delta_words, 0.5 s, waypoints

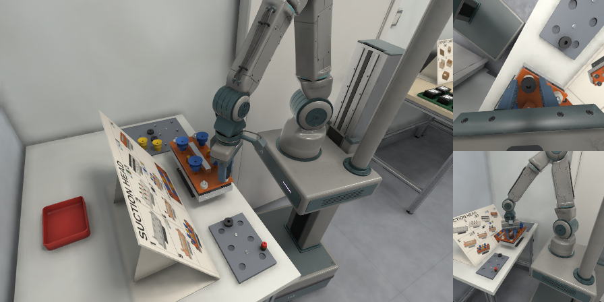R 31 512 532, 0 100 0, -41 0 -91, 36. Base. Camera 621, 4 63 78, 100 -7 0

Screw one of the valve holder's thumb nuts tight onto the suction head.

R right 0 ccw 7 close 36 B500500500
